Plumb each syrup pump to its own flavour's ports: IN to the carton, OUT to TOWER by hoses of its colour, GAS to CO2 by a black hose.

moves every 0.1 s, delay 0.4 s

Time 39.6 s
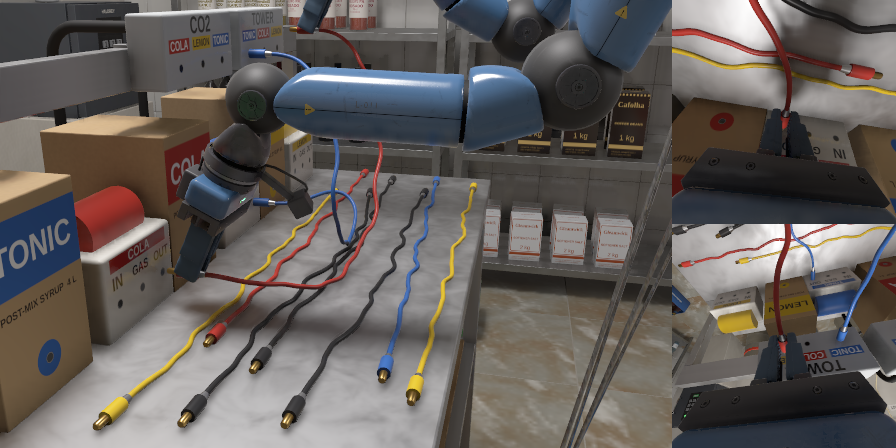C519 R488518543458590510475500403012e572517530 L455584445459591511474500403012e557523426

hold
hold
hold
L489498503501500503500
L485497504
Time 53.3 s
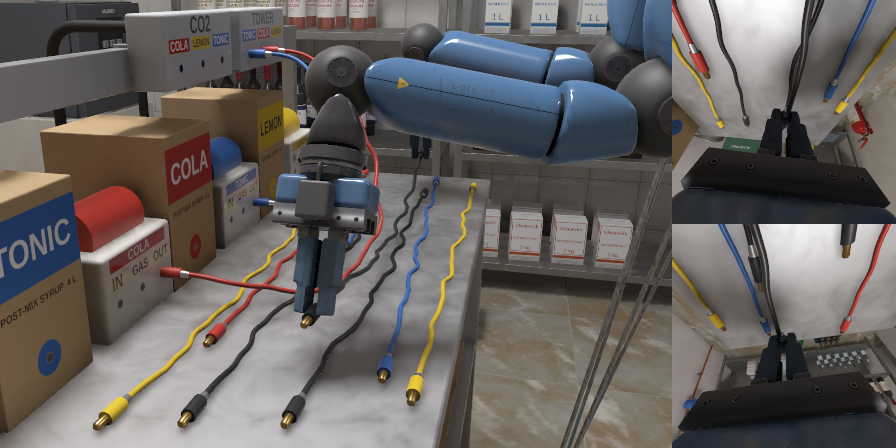C519 R546576582506591541401499516012e619531526 L500576404488591459594497466012e588531421

R524472471500485500500 L534474510500513499500
R507469466500483500500 L522473519500515500500
R492473464500482499500 L510475525500515500500
R481479464500482499500 L499478526501515501500
R473484463499482500500 L492481525501516501500
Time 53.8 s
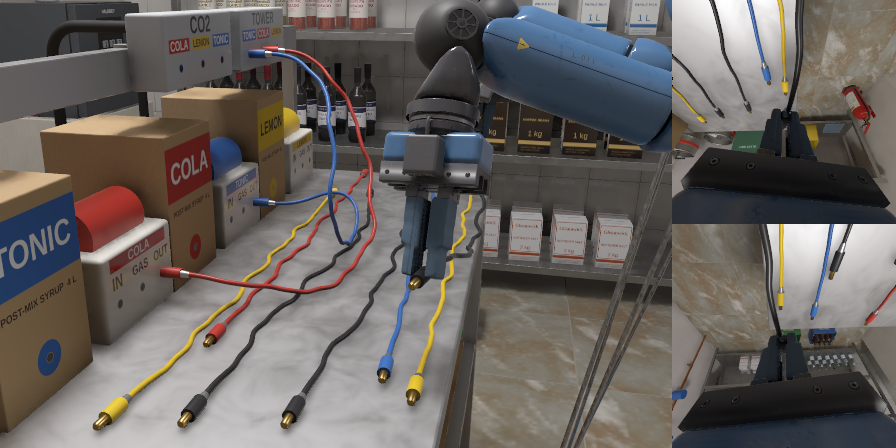C519 R570563571499591542400500498012e644528516 L525564402485590460586492450012e613529419

R468489462499481501500 L489483523501516500500
R465493461499481501500 L487483521501515501500
R463495461499481500500 L485484520501515501500
R462496461499481500500 L483486519501515501500
R461497461498481501500 L482487518501515501500
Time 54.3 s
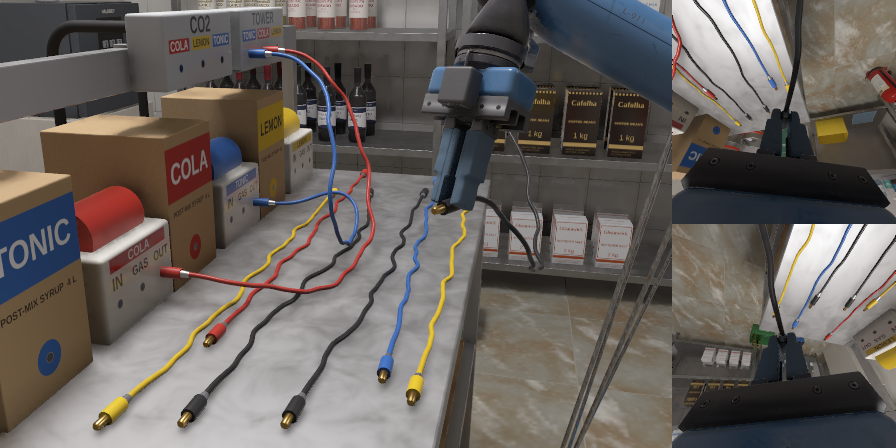C519 R562551551485591540407500464012e644528525 L527551415473590467568494427012e614528415

R461497460498481501500 L481487517501516501500
R461497460499481501500 L481486517501516501500
R461497462499482501500 L481486517501515501500
R459499465498482500500 L482487517501515500500
R455502472498481500500 L482488517501515500500
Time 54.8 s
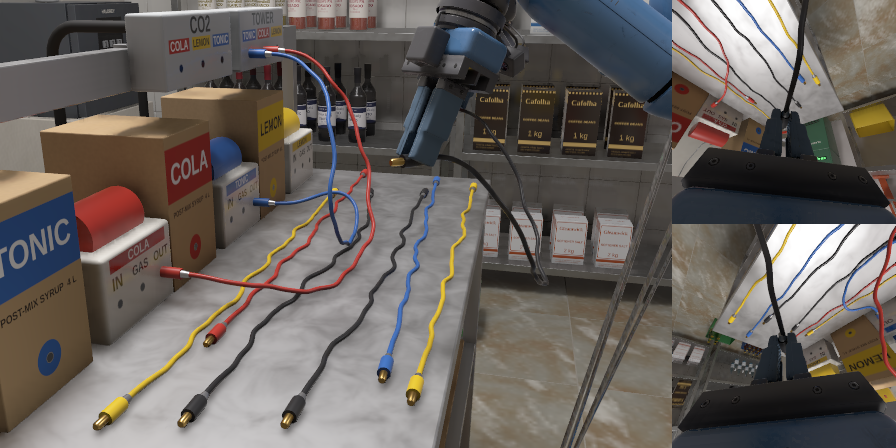C519 R543548530471591530425498434012e628531527 L518543426463590478543496410012e604530417

R451506480499482501500 L481488518501515501500
R449511492499484501500 L481487518501515501500
R450515502499486500500 L481487518501516501500
R454520507499489500500 L480487518501515501500
R458525508499492501500 L478487518501514502500
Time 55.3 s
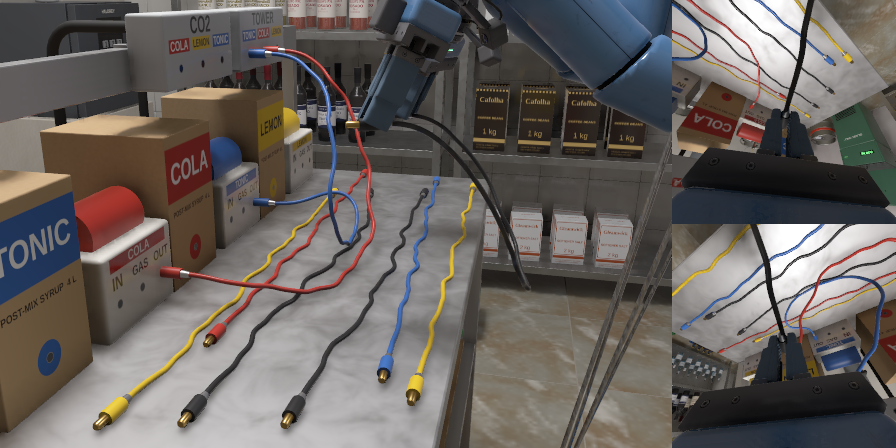C519 R520548511462591517453497412012e608530521 L507535435457590491515498401012e592531421

R464530508500495501500 L475487518502514503500
R469533508 L472489518502513503500
R473534508500499500500 L469493516500509500500
R477534507 L469496512499505497500
R482527506 L475498508
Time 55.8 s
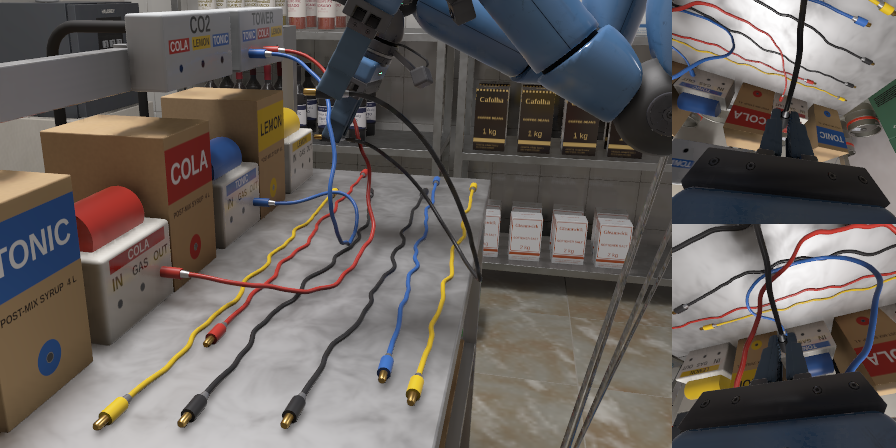C519 R494559512460591507473495404012e593527521 L496528445454589506486499401012e578530425

R489518504 L483499505500500499500
R496508502 L493499502
hold
R501500500
hold
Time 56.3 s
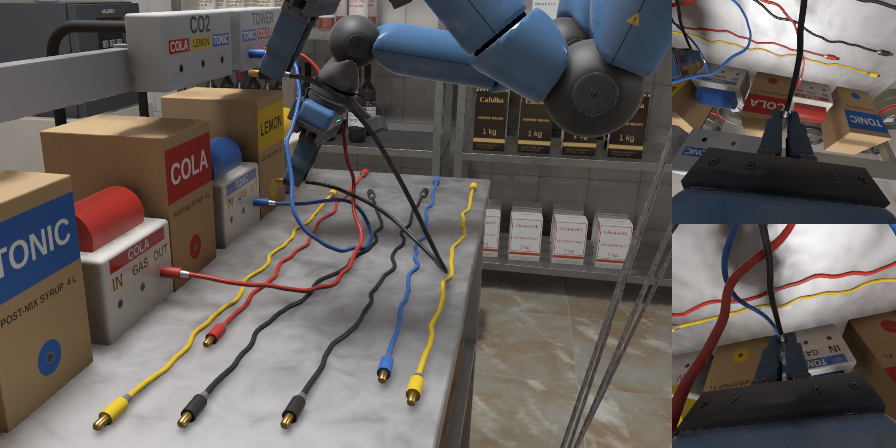C519 R481576516460591506475496403012e584523521 L480526452457589512474500403012e563525429

hold
hold
hold
hold
R495504492500500501500
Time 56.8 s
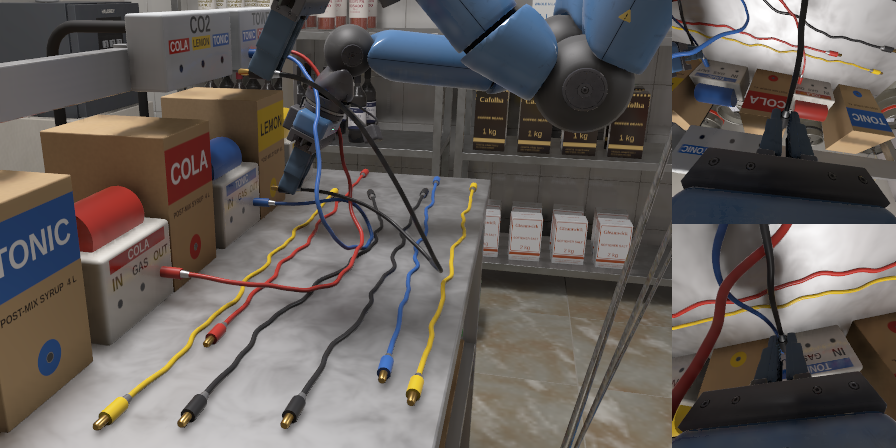C519 R481577516460591506475496403012e584523521 L479526452457589512474500403012e563525429

R489510485
R486512482500500501500
R485511483500500501500
R487508490500500501500
R489505497 L500500500
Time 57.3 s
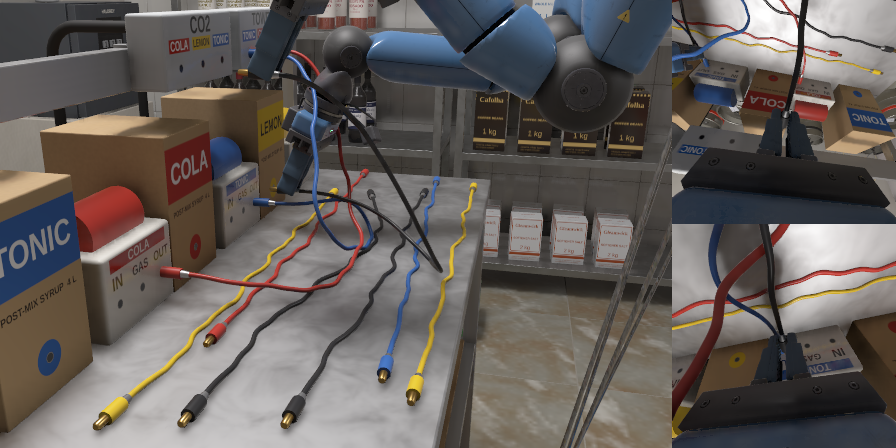C519 R479579513459591506475495403012e582522520 L479526452457589511474500403012e563525429

R490503501
R489501503
R489500504500500501500
R488498503500500502500
R491498502
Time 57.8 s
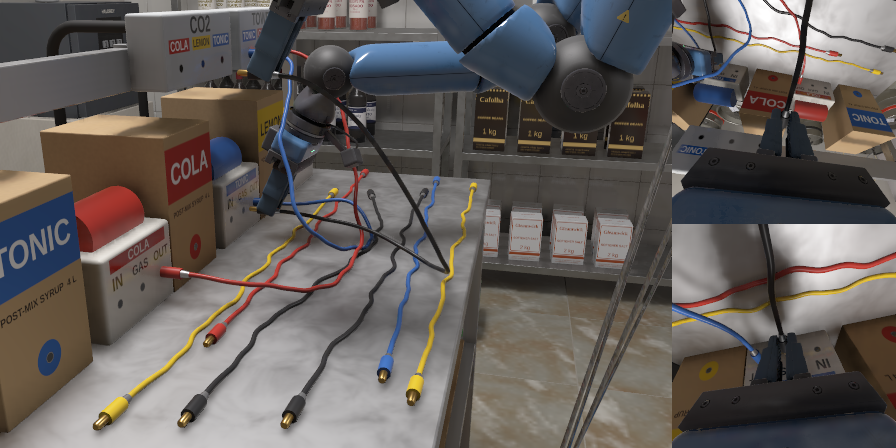C519 R472584508458591507475495403012e574518517 L479526452457589512474500403012e563525429

hold
hold
hold
R491497502
R487497503501500503500
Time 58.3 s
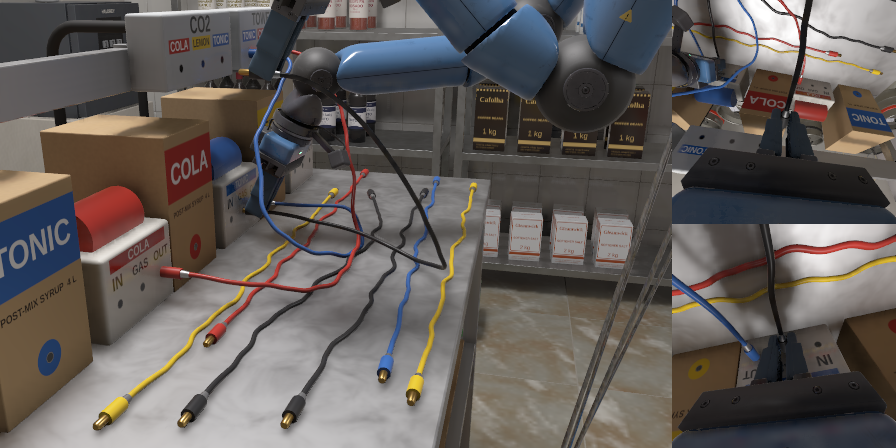C519 R469584509458590506475495403012e570515517 L479526452457589512474500403012e563525429

R484497504501500504500
R482496504
R483496504500500504500
R483495504
R483495504501500505500
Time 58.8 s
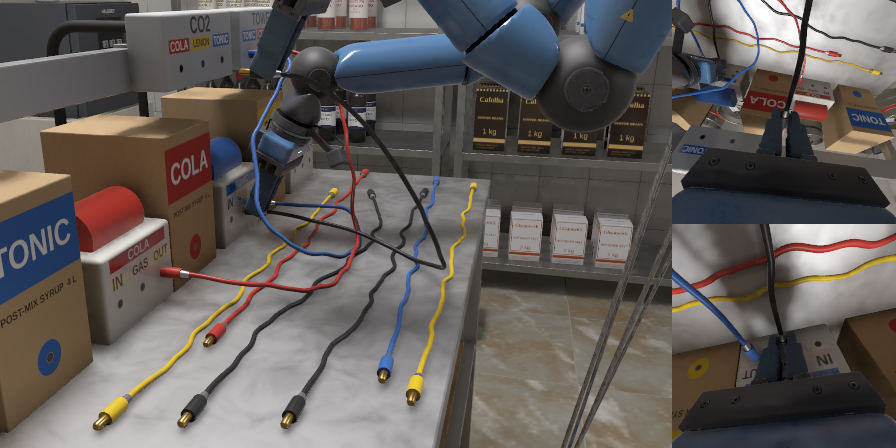C519 R468584509458591507475496403012e569514517 L480525452456589512474500403012e563525429

hold
hold
R489497502500500504500
R495498501500500502500
R499499500500500501500
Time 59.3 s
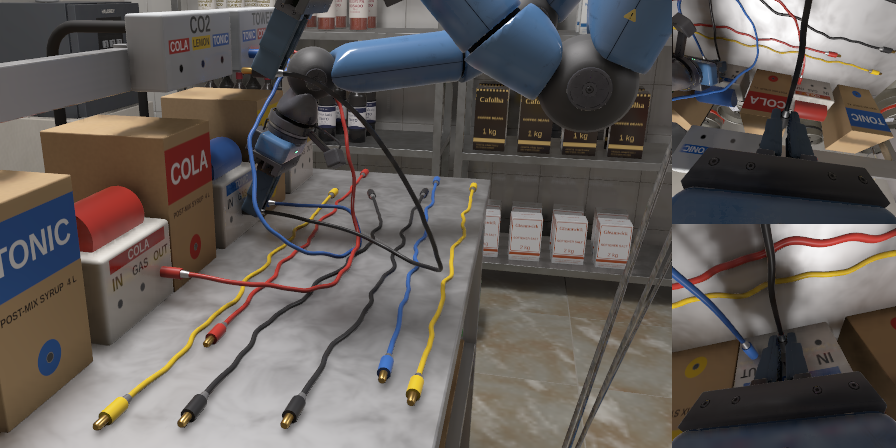C519 R467584509459591506475496403012e567513517 L480525452456589512474500403012e563525429

R501500500
hold
R499500500
hold
hold
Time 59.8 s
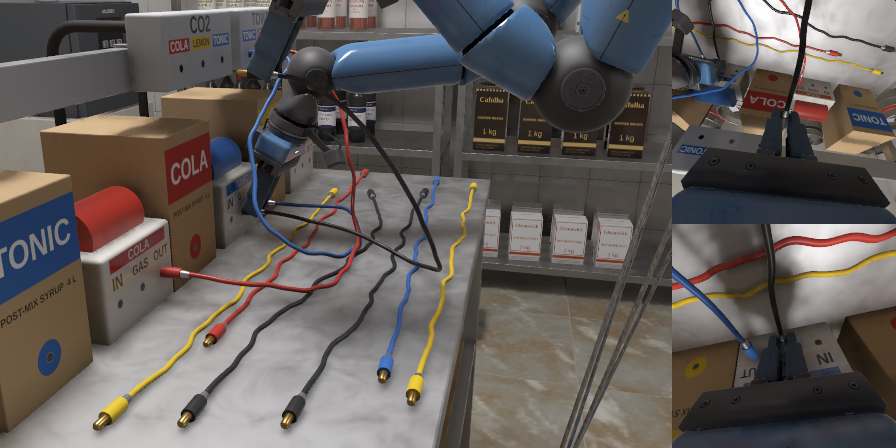C519 R467584509458591506475495403012e569515517 L478526452457589512474500403012e562525429

hold
R500500500500500500510
R500500500500500500509
hold
hold
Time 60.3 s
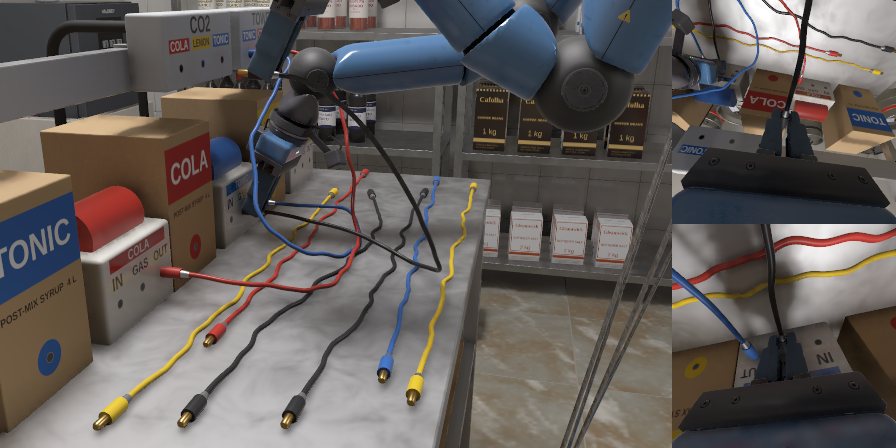C519 R467584509458590506475495403012e569515517 L479526452457589512474500403012e563525429

hold
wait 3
R505491499 L500499503
R511481498 L499498507
R518471496 L498497511
R523463495 L498496513
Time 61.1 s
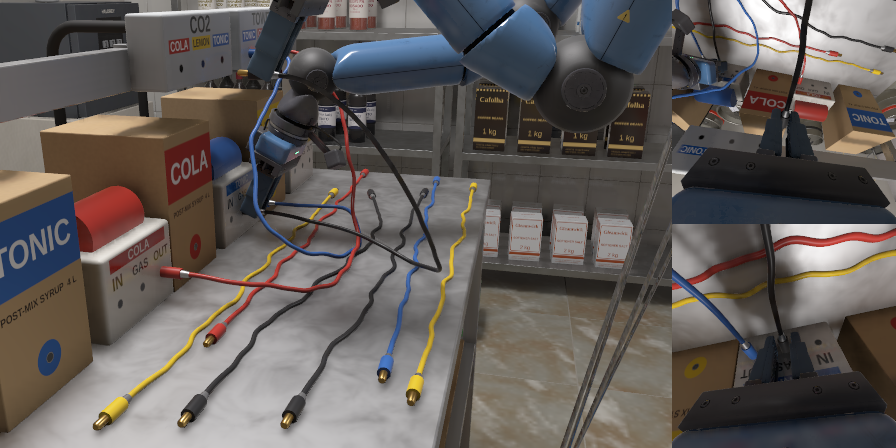C519 R467584509458590506475495403021e569515517 L479526452457589512474500403012e563525429

R526459494 L498496513
R527458493 L498497513500500499500
R527458493 L498497513
R526457494 L498496513
R524456498500501499500 L498496513
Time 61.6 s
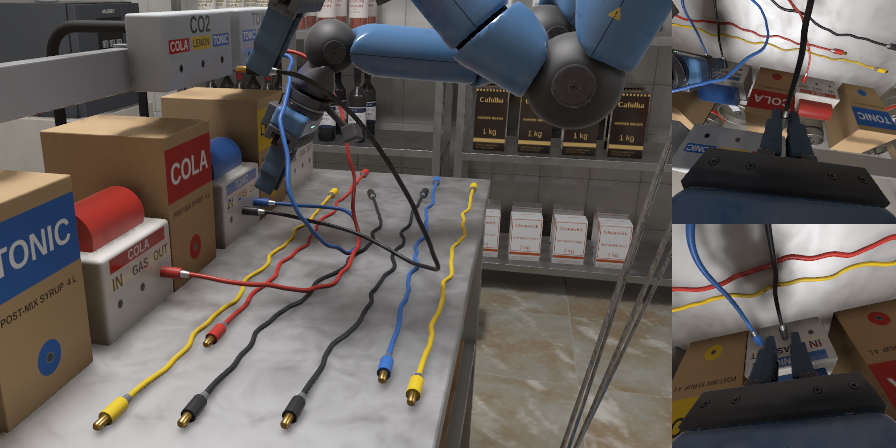C519 R476570507458590506475495403021e581522518 L478525457457589511475500403012e560524432

R522454503500503500500 L497497513
R519453510501504500500 L497497513
R515453516501505501500 L498496513
R511454522500506504500 L498496513
R510457527500507507500 L498497513500500499500
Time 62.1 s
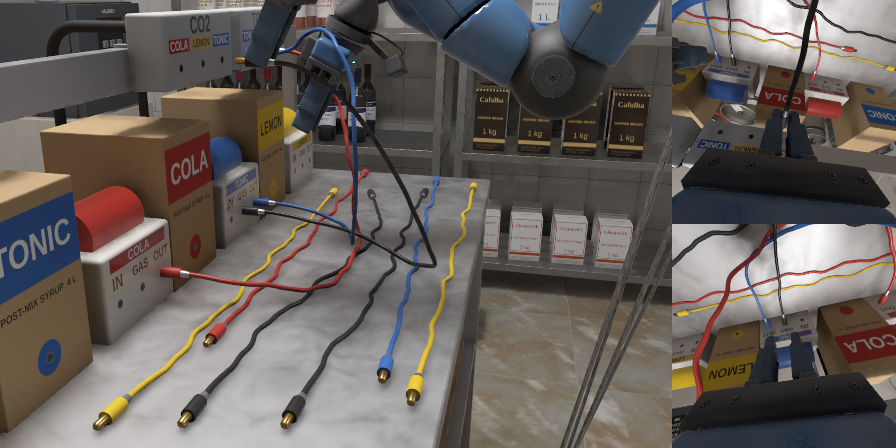C519 R490546505458590506474495404021e587524517 L476523465458590511475500403012e557522436

R511465535500507507500 L498496513
R513475541501507506500 L499496513
R514493543501508503500 L499496512
R514512540501508501500 L499496512500500500500
R513530528501506497500 L499496513
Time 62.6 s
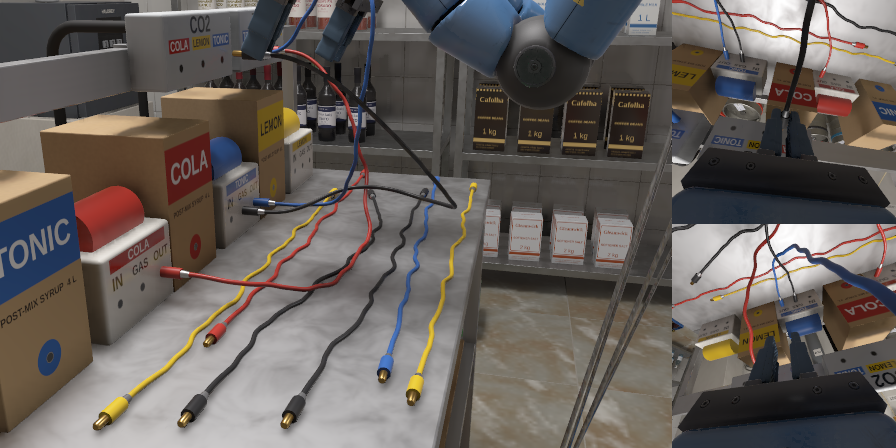C519 R498522517453587511464493407021e585524520 L474522472458590511475500403012e554520440

R511544516500505493500 L498496513
R508551507499504492500 L498497512
R505550502499503494500 L497497512
R504538501500502497500 L497497510500500499500
R503524500500501499500 L499498506
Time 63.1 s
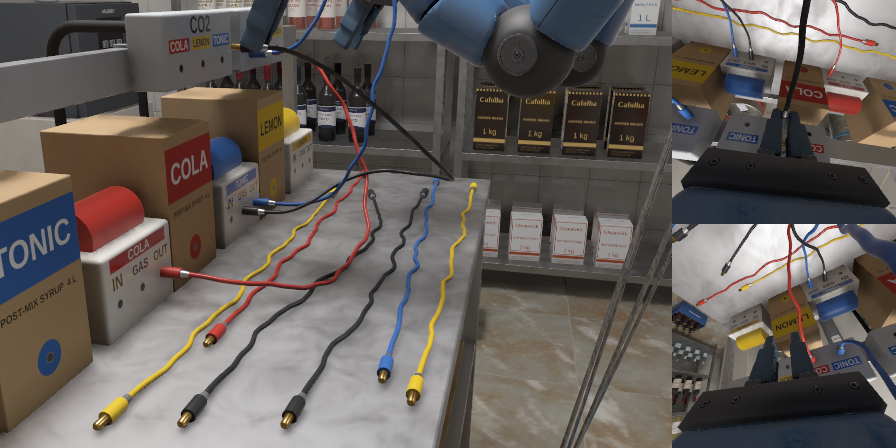C519 R504528536455587519452494412021e594527525 L473519479458590511475500403012e551517444

R502511500500501500500
L501499501
hold
hold
hold
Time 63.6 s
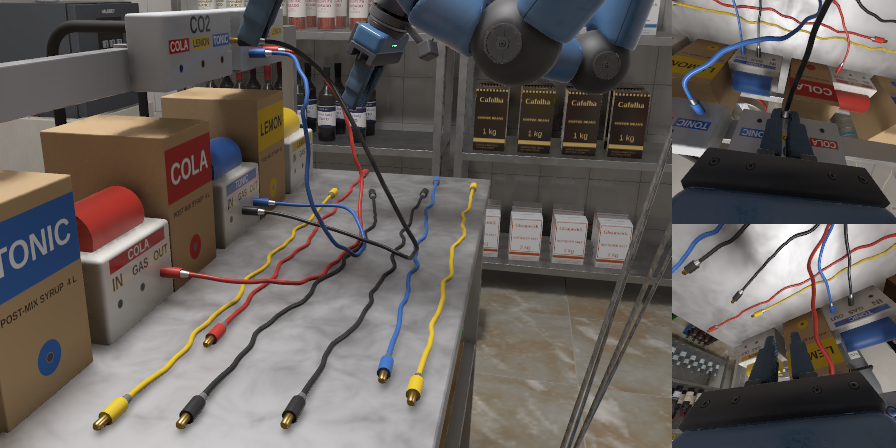C519 R507549538463591520448497415021e601529525 L472519484459591511475500403012e549516446

R500500500
hold
hold
hold
hold
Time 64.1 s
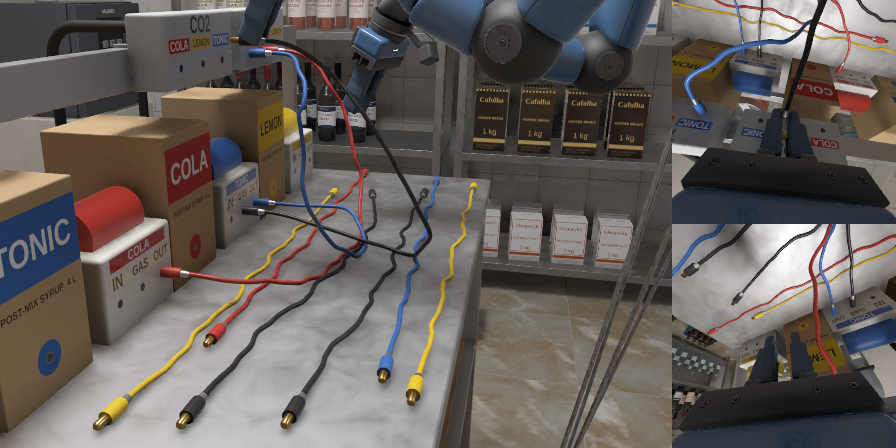C519 R507549538463591520448497415021e601529525 L472518484459591511475500403012e549516447

hold
hold
hold
hold
hold
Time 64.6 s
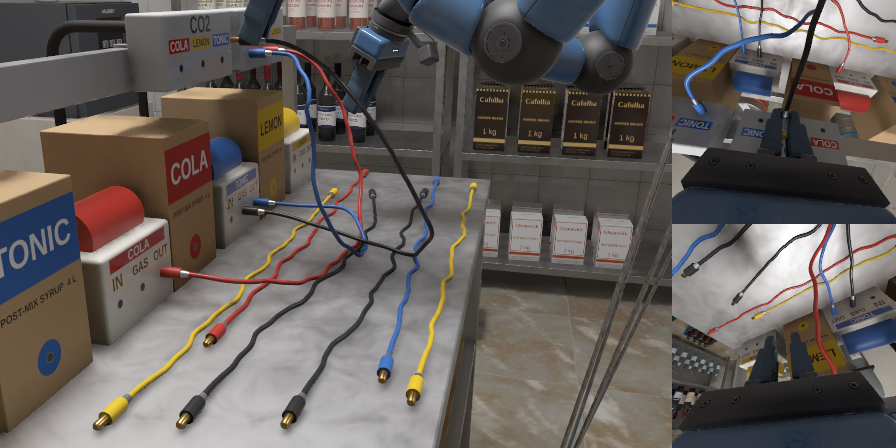C519 R507549538463591520448497415021e602529525 L472518484459591511475500403012e549516447

L499505509
L498511518
L498513521
L498512520
L495508514
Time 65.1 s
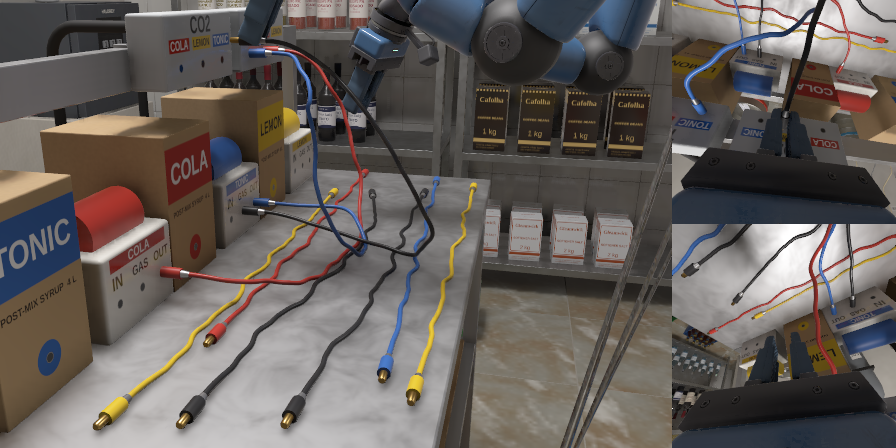C519 R507549538463591520448497415021e601529525 L472519485459591511475500403012e550515447

L492505508
L490503505
L489502503
L489501502500500501500
L490500503500500502500
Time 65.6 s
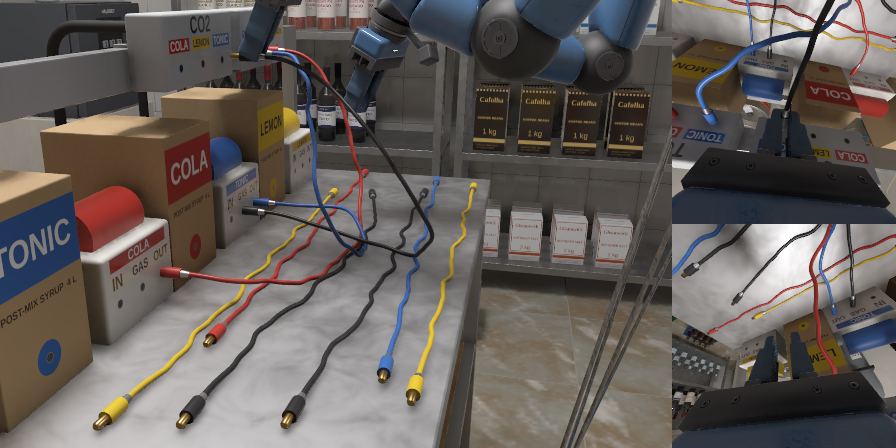C519 R507549538463591520448497415021e601529525 L470525495459591511475500403012e549514450

L491499502
L493499502501500502500
hold
hold
L490499502
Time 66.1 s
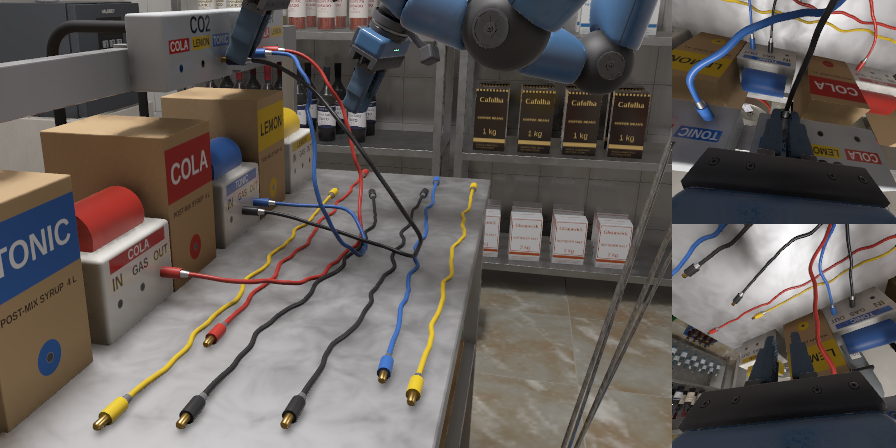C519 R507549538463590520448497415021e602529525 L465526496459591510475500403012e547512452

L485499503501500503500
L483499504
L481499505
L479500505502500505500
L481500504
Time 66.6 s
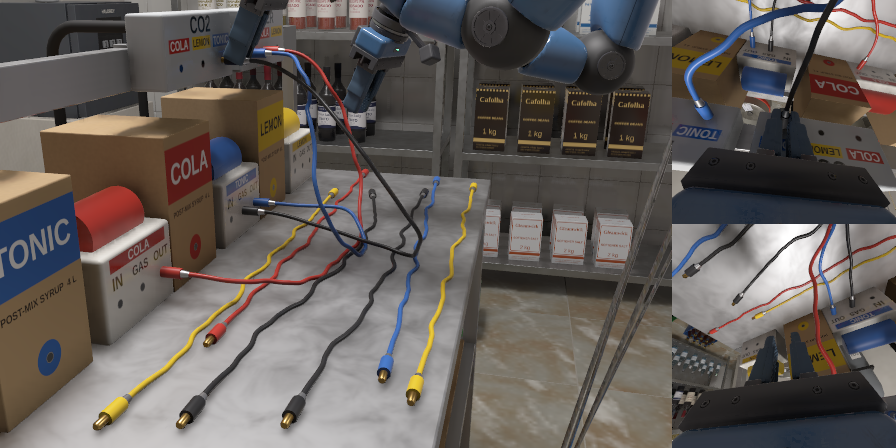C519 R508549538462590520448497415021e602529525 L465526496460591510475500403012e546511452

L482499504
L482499504502500505500
hold
hold
L488500503501500504500
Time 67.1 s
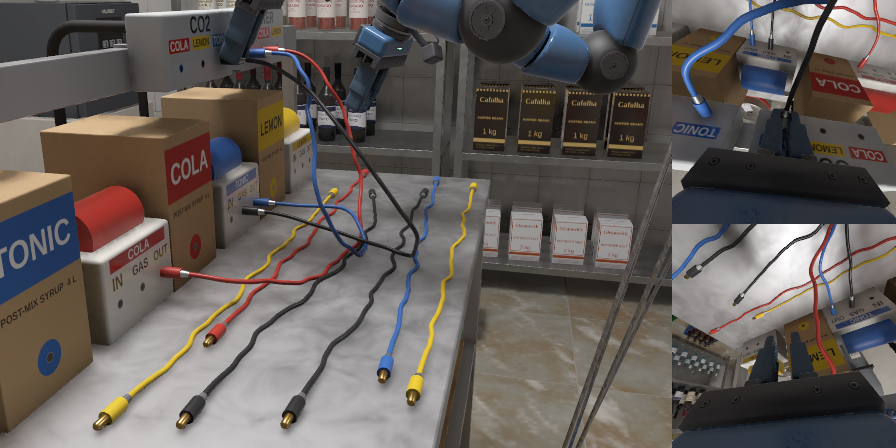C519 R508548537462590520448497415021e602529525 L464526496460591510475500403012e545510452

L494500501501500502500
L498500501501501501500
L501500500500501500500
hold
L499500500
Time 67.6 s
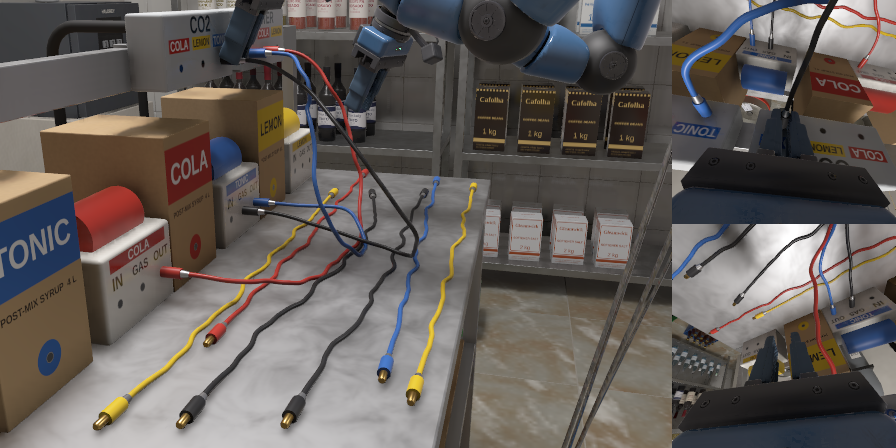C519 R507549538463590520448497415021e601529525 L464526496459591510475500403012e545511452

hold
hold
hold
hold
L500500500500500500510
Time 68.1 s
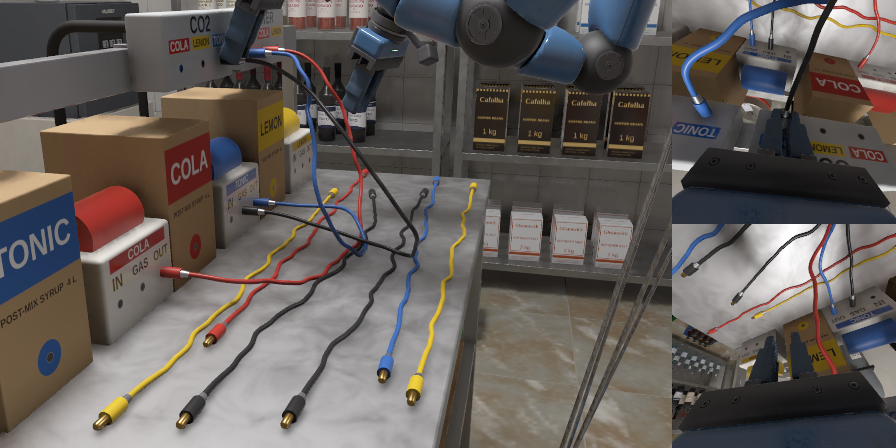C519 R507549538463591520448497415021e601529525 L464526496459591510475500403012e546511452

L500500500500500500509
hold
hold
hold
hold
hold
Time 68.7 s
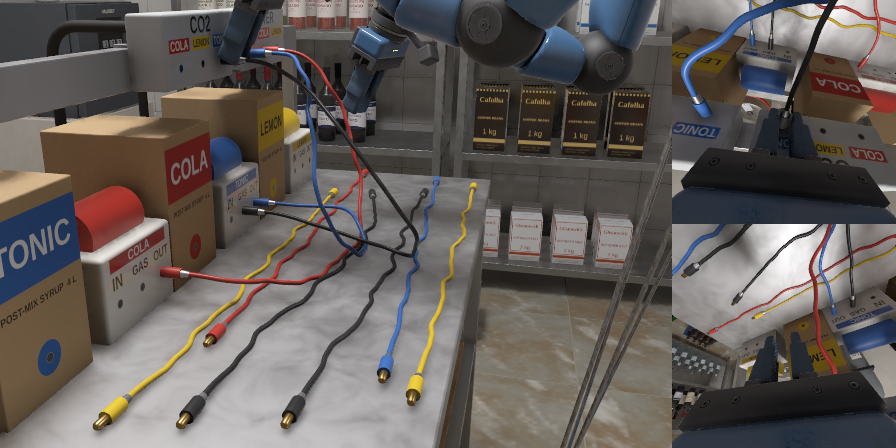C519 R507549538463591520448497415021e602529525 L464526496459591510475500403022e546511452

hold
R501503505500503500500 L505491499
R503507512500507500500 L512483497500499500500
R506511517500510500500 L521481493502495503500
R507513521500512500500 L530485489503490505500
R508513522501513500500 L534490487504487506500
R508513522501514500500 L533496485505485505500
R507513521500514500500 L527503482504483503500
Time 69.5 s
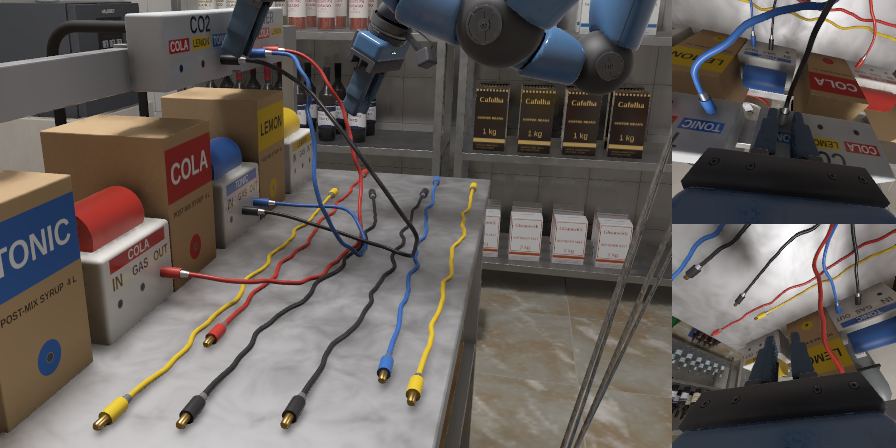C519 R508551541464591523442498419021e603529526 L467521495459590510476500403021e548513452

R506513521500513500500 L520507478503482501500
R506512522500513499500 L512512474502482499500
R506511522500513499500 L504516472501482498500
R505510522501513500500 L498518471500482498500
R504508521501513500500 L494520470500482498500
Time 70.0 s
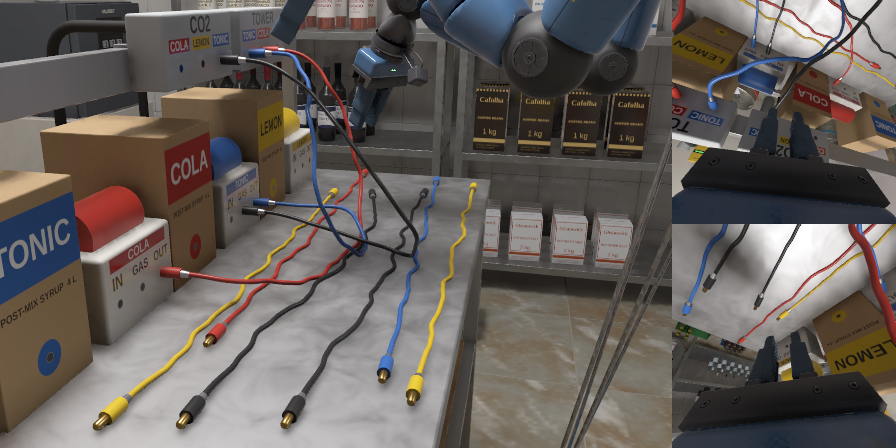C519 R512559554472591531423498437021e604529527 L484519487449586504504507400021e562522446

R504506521500513500500 L492521469500483498500
R504505522500513500500 L490521469499483497500
R503503522500513500500 L490522469498483495500
R503502523500513499500 L491522469498483495500
R502501523500513499500 L491521470499484495500
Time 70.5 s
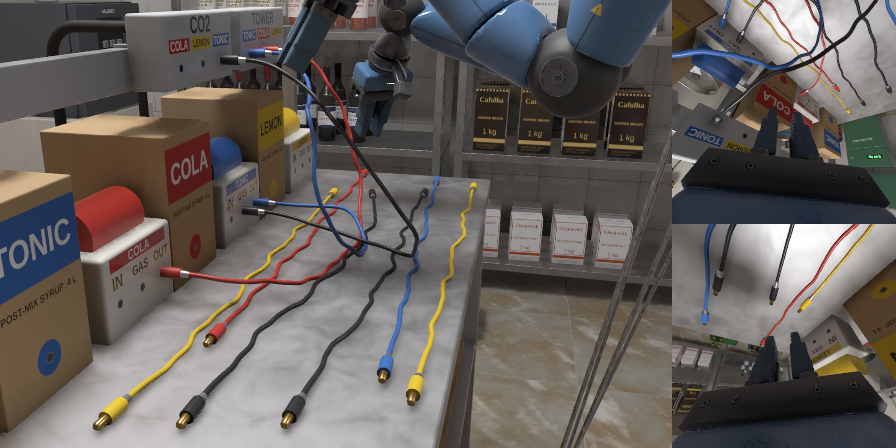C519 R514565566481591538409499458021e601529529 L484528471453587488538508408021e565524440

R502499522501513500500 L491521470499484496500
R502497522501513500500 L490521469499483498500
R502496522500513500500 L490522469500482499500
R500496523500513500500 L490522469500482500500
R500498522500513500500 L489522469500483501500
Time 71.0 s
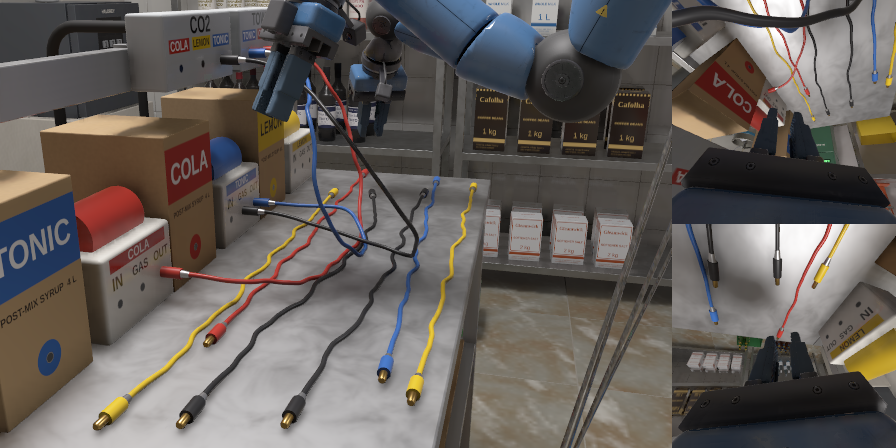C519 R516566579492591541402499482021e595527533 L479541453467591473565501424021e561524436

R500500522500514500500 L489524469500483500500
R500503522500513499500 L490526469500482500500
R500510520500512499500 L489530472500484500500
R500518517500510500500 L489535477500486500500
R500525510500506500500 L491538486499491501500
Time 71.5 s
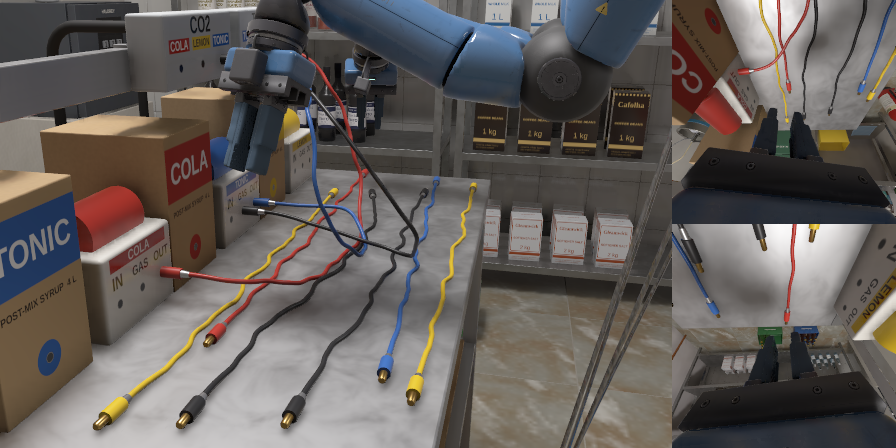C519 R516565591503591542400499508021e587523538 L473553436479591464587500451021e557523432

R500527503 L493538494500496501500
R500522500 L496530499
R500514500 L498519501
R500506499 L499508501
L500502501
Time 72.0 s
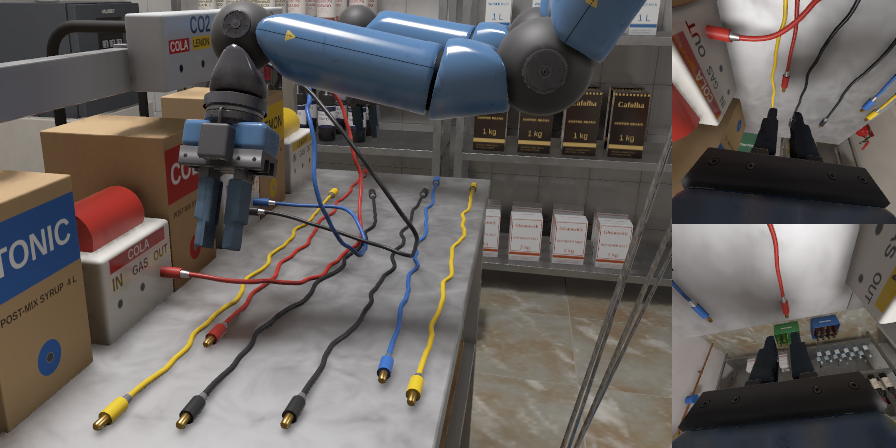C519 R516575600512591540403501526021e582520543 L468573424489591459597500474021e552520430

R501500500
hold
R500500500 L500499500
hold
hold
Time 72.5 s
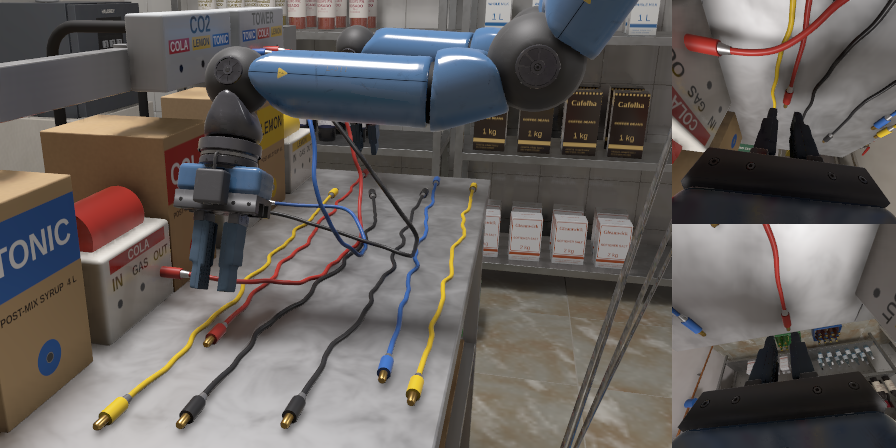C519 R516580600511591541403500525021e582520543 L467580424489591459597500475021e551520430

hold
R497513502 L501513498
R494525503 L502526496
R495524502 L502525497
R498518501 L500517500
R500512500 L500512500
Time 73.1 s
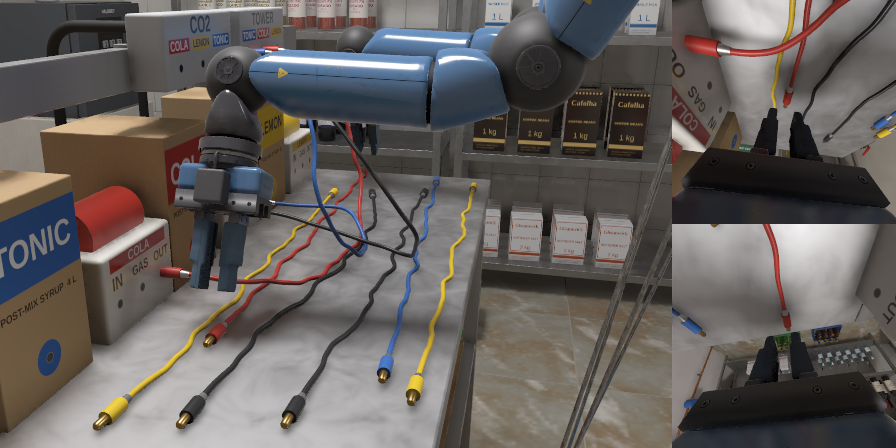C519 R515583600511591541403500525021e581520543 L467582423489591459597500474021e551520430

R501509499 L501509500
hold
hold
R500500500
hold
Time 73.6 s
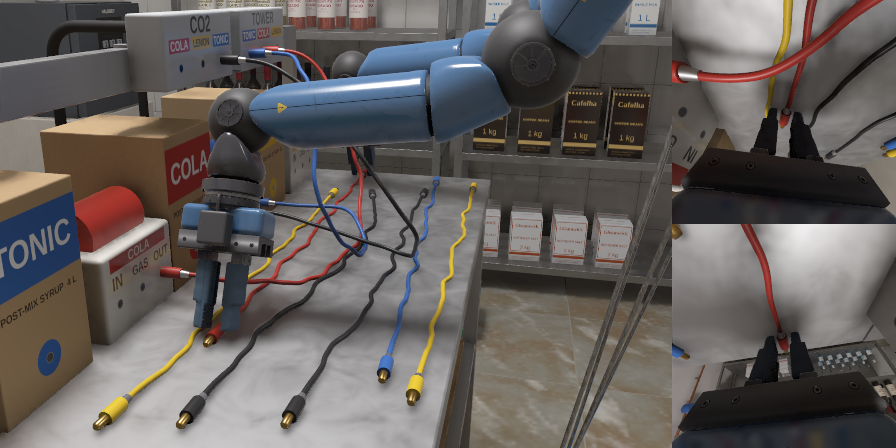C519 R514592601511591541403501526021e577518545 L467592423489591459597500475021e549519430

R500500500501500500479 L500500500499500500479
hold
L500500500500500500500
hold
hold
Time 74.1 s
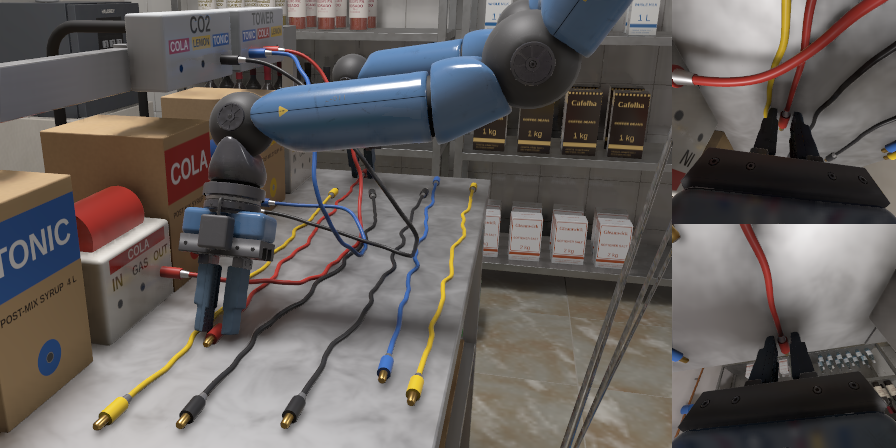C519 R514593601511590541403500525021e577518545 L467593423489591459597500475021e549519430

hold
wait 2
R500499500500500501510
R500499500500500501506
hold
hold
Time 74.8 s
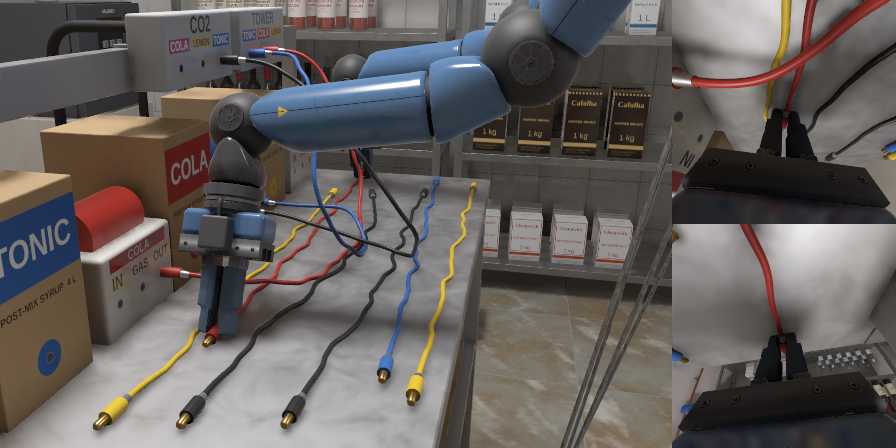C519 R514593601511590541403500525012e577518545 L467593423489591459597500475012e549519430

hold
hold
hold
hold
R501500502
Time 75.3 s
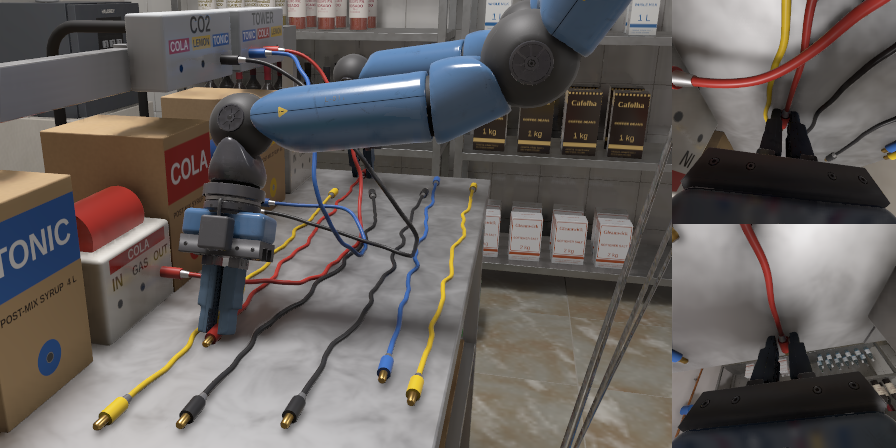C519 R514593601510590541403499525018e578518544 L467593423489591459597500475012e549519430

R501500503
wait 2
R501500500499500499500
hold
R500499500500500500500
hold
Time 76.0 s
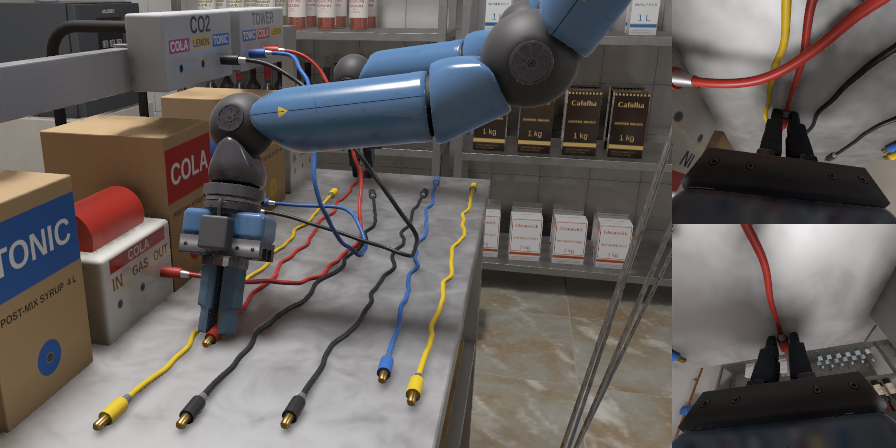C519 R514593601510590541403499525018e578518545 L467593423489591459597500475012e549519430

R500500500500500500482
hold
hold
hold
hold
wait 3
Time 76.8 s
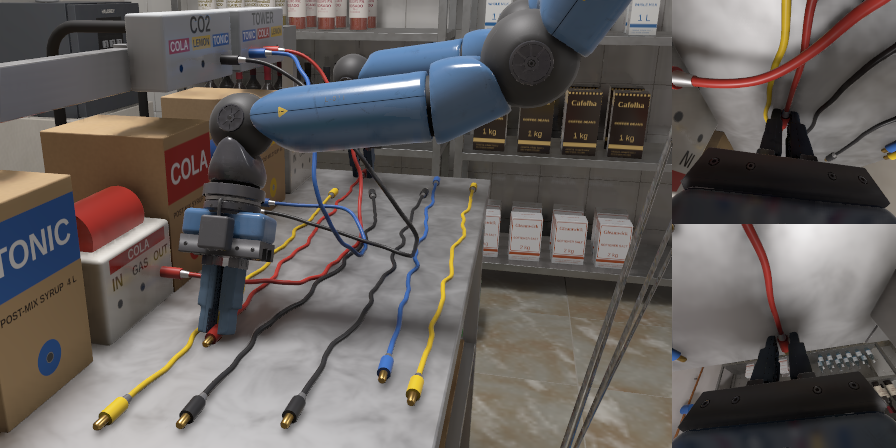C519 R514593601511591541403500525013e577518545 L467593423489591459597500475012e549519430

R509490497500499500500 L509490497500501500500
R519479494500498500500 L520479495500502500500
R530472491500497499500 L530472492500503500500
R538469490500496498500 L538469490500503500500
R544473488500496497500 L543473488499504500500
R547478487500496497500 L546479487499505500500
R548483487500496497500 L547484487500504499500
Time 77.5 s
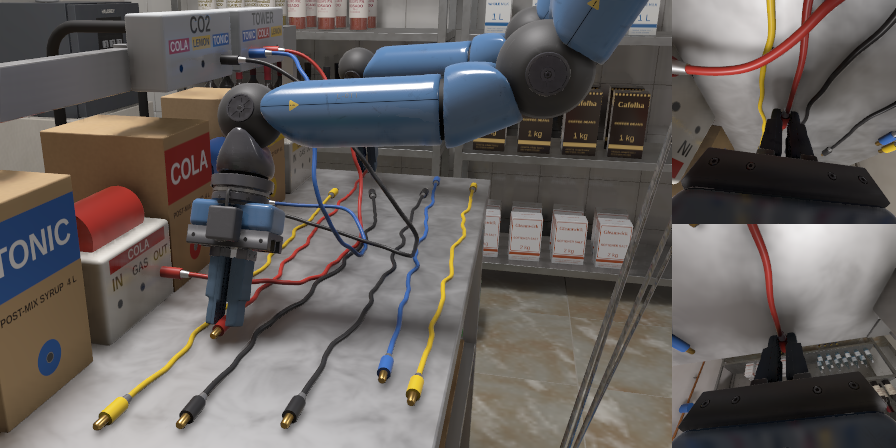C519 R519587600510591541403500523012e587523541 L473587421488591459596500472012e560524428

R549486487500495497500 L548486487500504499500
R550487487500495497500 L549487486499505500500
R550487487500495497500 L550487486499505500500
R549486485500495497500 L549486488500505500500
R545484483500494498500 L547484492500506499500
